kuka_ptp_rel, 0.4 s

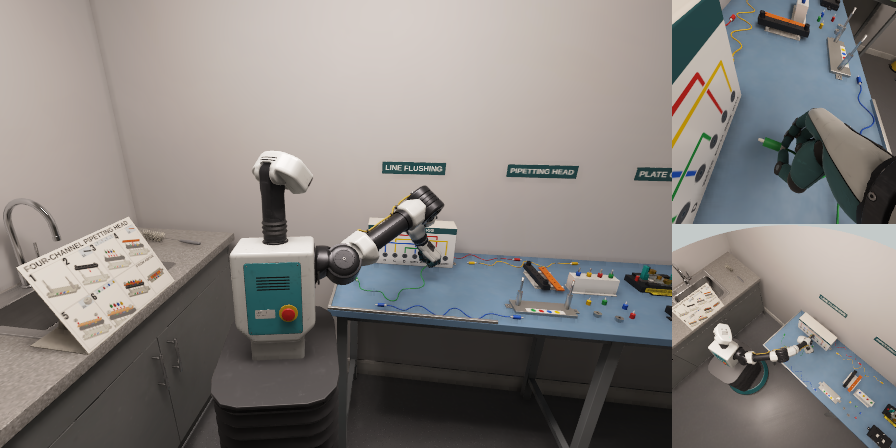R joints -38 126 71 -79 52 -53, 485 -594 68, 39 4 -92, -43 -88 -22, 0, tips 18 36 106, 19 53 108, 7 45 63, -10 43 56, -22 42 51. Torso joints 275. Base. Camera -821 -113 746, 94 -6 -34, -6 -100 0

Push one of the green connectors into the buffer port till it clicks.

PTP_REL {A1 -3.06, A2 -0.50, A3 -1.95, A4 2.38, A5 -5.64, A6 -8.29}
SET_thumb({thumb_x -1.0, thumb_y -1.1, thumb_z 1.2})
SET_index({index_x -0.8, index_y 2.0, index_z 1.3})
SET_middle({middle_x 0.0, middle_y -0.5, middle_z 2.1})
SET_ring({ring_x 0.1, ring_y -0.7, ring_z 1.9})
SET_little({little_x 0.3, little_y -0.5, little_z 1.0})
